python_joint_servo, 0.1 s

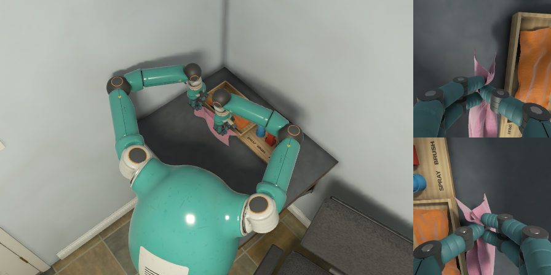R joints 107 27 -67 93 -96 99 114, 454 51 163, 10 -5 -99, -89 45 -11, 0, tips 0 -6 143, 12 7 145, -12 6 145. L joints 103 69 -76 100 -85 82 28, 532 209 163, 10 -5 -99, 89 -44 11, 0, tips 0 6 143, 12 -5 144, -12 -7 145. Torso joints 432. Base. Camera -445 -296 1550, 50 24 -83, 41 -91 -2
right.servo_j([1.872, 0.475, -1.176, 1.615, -1.671, 1.728, 1.987])
right.gripper.move(0.000)
right.move_thumb(0.000, -0.006, 0.143)
right.move_index(0.012, 0.007, 0.145)
right.move_middle(-0.012, 0.006, 0.145)
left.servo_j([1.801, 1.207, -1.320, 1.749, -1.482, 1.426, 0.491])
left.gripper.move(0.000)
left.move_thumb(0.000, 0.006, 0.143)
left.move_index(0.012, -0.005, 0.144)
left.move_middle(-0.012, -0.007, 0.145)
torso.move(0.432)
base.move(0.000, 0.000, 0.000)

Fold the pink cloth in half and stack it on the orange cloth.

right.servo_j([1.919, 0.395, -1.201, 1.418, -1.716, 1.706, 1.877])
right.move_thumb(0.000, 0.008, 0.135)
right.move_index(0.012, -0.005, 0.140)
right.move_middle(-0.012, -0.005, 0.140)
left.servo_j([1.785, 1.195, -1.308, 1.617, -1.498, 1.400, 0.369])
left.move_thumb(0.000, -0.009, 0.135)
left.move_index(0.012, 0.006, 0.139)
left.move_middle(-0.012, 0.007, 0.139)
